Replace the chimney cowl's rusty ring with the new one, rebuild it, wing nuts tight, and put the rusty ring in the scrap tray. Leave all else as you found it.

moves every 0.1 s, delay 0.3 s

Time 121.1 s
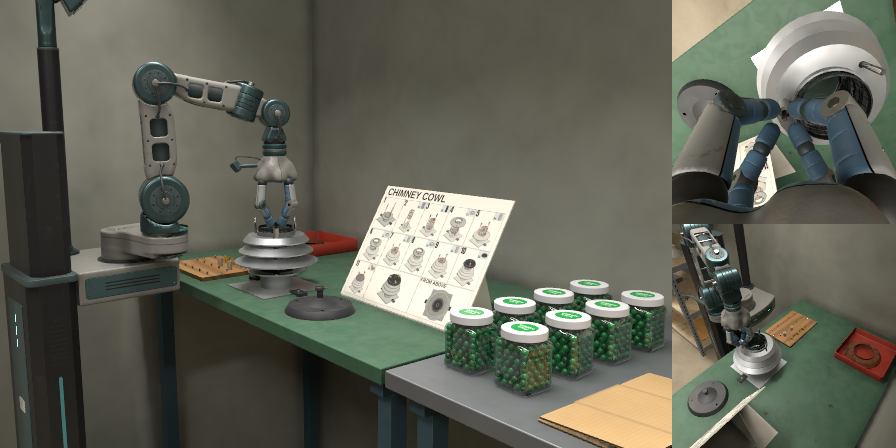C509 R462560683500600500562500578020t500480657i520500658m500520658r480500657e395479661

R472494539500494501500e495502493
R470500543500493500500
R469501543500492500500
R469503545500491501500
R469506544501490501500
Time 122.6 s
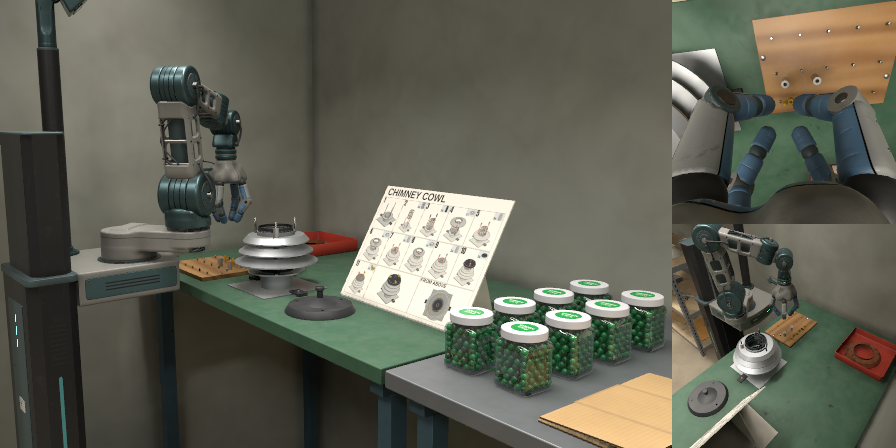C509 R422569740500600499525501597033t500474657i526500658m500526658r474500657e405480672

R492539510
R496530504501499501500
R499517501
hold
hold
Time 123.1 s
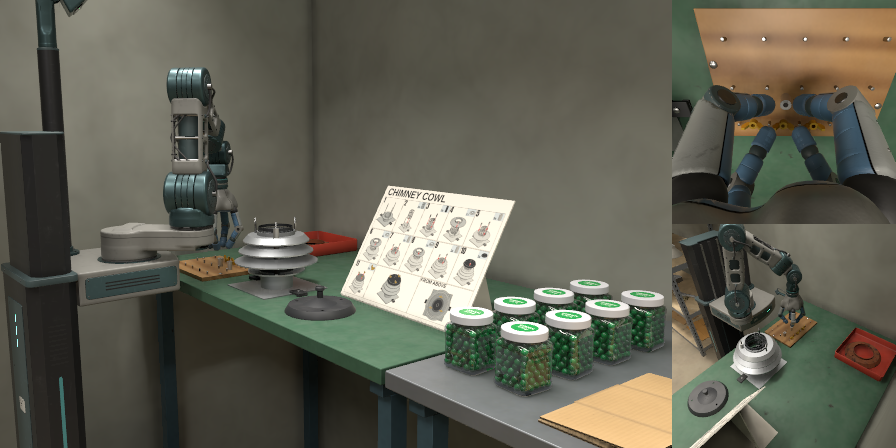C509 R415590750500600499516500599033t500474657i526500658m500526658r474500657e409480693

hold
R500505500t500501500i497500499m500497499r502500499
R500510500500499499500t500504498i493500497m500493497r507500497
R500512500t500504500i496500500m500496500r505500500
R500511500500500500500t500501500i498500500m500498500r502500500
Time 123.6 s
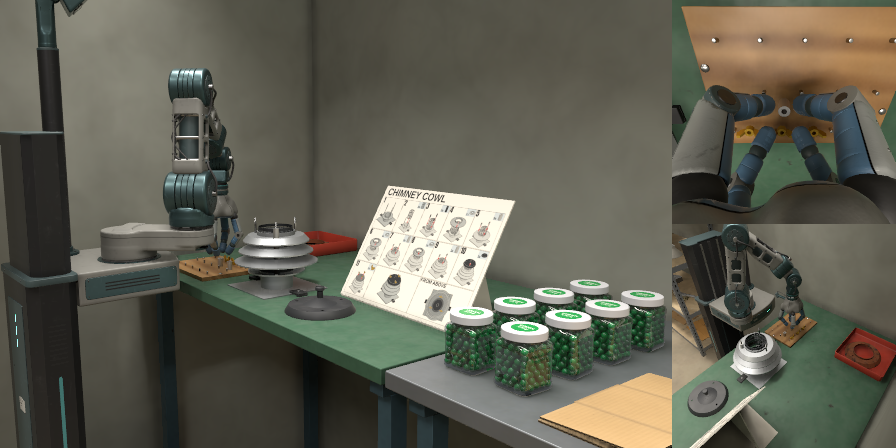C509 R415593750500600500516500599033t500474657i526500658m500526658r474500657e409480696

R500508500t500503499i495500498m500495498r505500498e501504504
R500505500t500503501i497500501m500497501r503500501e500504501
R500502500
Rt500502501i499500502m500499502r501500502
Rt500505500i496500500m500496500r504500500
